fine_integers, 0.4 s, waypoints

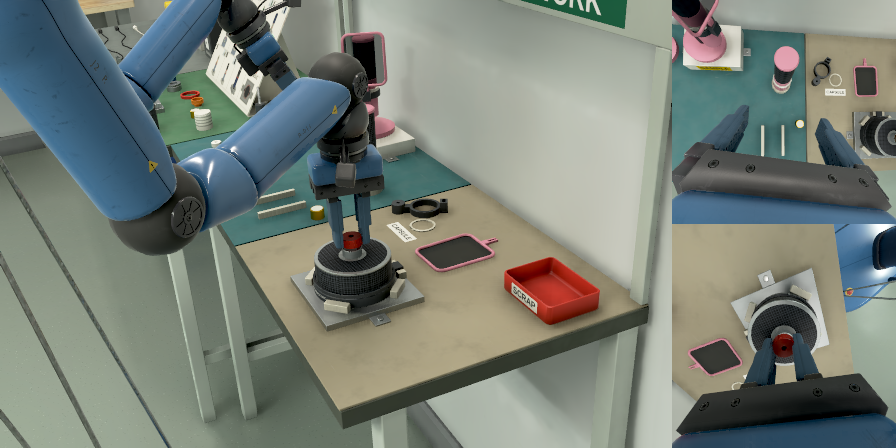R 467 17 95, 0 0 -100, -98 18 0, 27. L 514 337 205, 48 -9 -87, -17 -99 1, 94. Base. Camera 119 -891 616, 30 84 -46, 92 -38 -8
46656,1737,9491,-20100,24075,26,2679,51415,33734,20481,29841,-2509,7770,9400,0,0,0

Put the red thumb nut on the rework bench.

46564,1741,9449,-28509,12985,-42,0,51417,33739,20475,29841,-2509,7771,9400,2,-11,-3
